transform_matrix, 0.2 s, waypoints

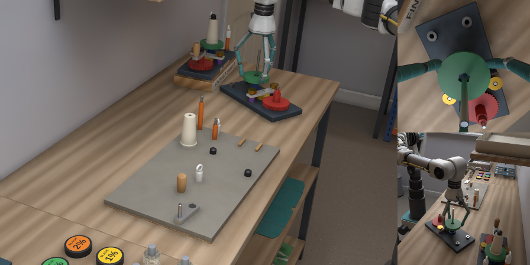R 587 -617 85, 0 1 -100, -98 -18 0, 78, tips 0 -45 200, 40 22 200, -39 22 199. Base. Camera 60 949 746, 37 -80 -47, -89 -44 6
matrix: 0.179 -0.984 0.002 0.587 -0.984 -0.179 0.005 -0.617 -0.005 -0.003 -1.000 0.085; gripper: 0.078; thumb: 0.000 -0.045 0.200; index: 0.040 0.022 0.200; middle: -0.039 0.022 0.199
base: 0.000 0.000 0.000

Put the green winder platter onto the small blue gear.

matrix: 0.179 -0.984 0.003 0.587 -0.984 -0.179 0.005 -0.617 -0.005 -0.004 -1.000 0.079; gripper: 0.063; thumb: 0.000 -0.040 0.199; index: 0.033 0.018 0.198; middle: -0.033 0.019 0.198
